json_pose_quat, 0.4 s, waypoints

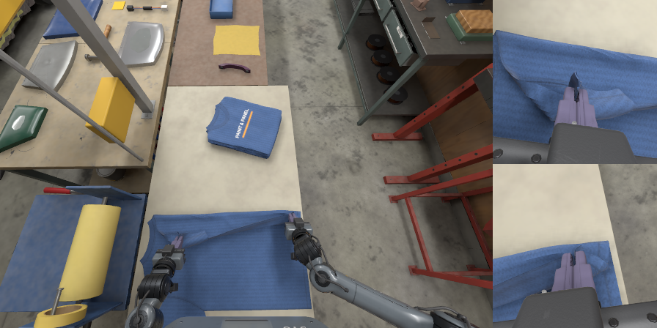R 298 -195 53, 58 1 -81, 1 -100 0, 4. L 206 265 88, 60 0 -80, 1 -100 0, 4. Base. Head 0 69. Camera 216 0 900, 36 0 -93, 0 -100 0
{"right": {"position": [0.298, -0.195, 0.053], "rotation": [0.003, -0.952, -0.003, -0.307], "gripper": 0.004}, "left": {"position": [0.206, 0.265, 0.088], "rotation": [0.000, -0.949, -0.006, -0.315], "gripper": 0.004}, "base": [0.000, 0.000, 0.000], "head": [0.000, 1.201]}

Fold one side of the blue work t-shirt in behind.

{"right": {"position": [0.304, -0.195, 0.049], "rotation": [0.003, -0.945, -0.003, -0.327], "gripper": 0.000}, "left": {"position": [0.208, 0.265, 0.072], "rotation": [0.000, -0.944, -0.006, -0.330], "gripper": 0.000}}
